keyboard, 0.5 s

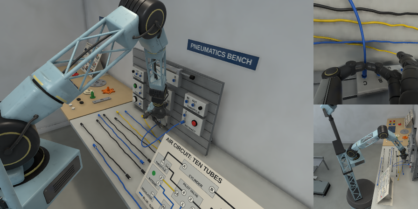R 41 695 1008, 3 95 30, -63 -21 74, 0, tips 0 -13 159, 30 95 176, 0 7 161, -30 95 176. Base. Camera 769, 3 49 87, 100 -5 0

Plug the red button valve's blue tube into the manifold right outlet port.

> d7 r3 w5
